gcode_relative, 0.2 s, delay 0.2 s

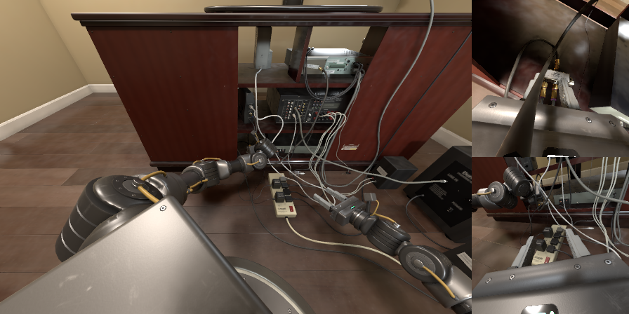R 614 73 96, 32 92 -24, 94 -33 0, 60. L 692 497 43, 40 68 -61, 88 -47 5, 36. Head 45 41. Camera 110 59 616, 53 53 -66, 70 -71 0

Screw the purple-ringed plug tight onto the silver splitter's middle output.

T2 G91 G1 X-9.1 Y9.0 Z2.1
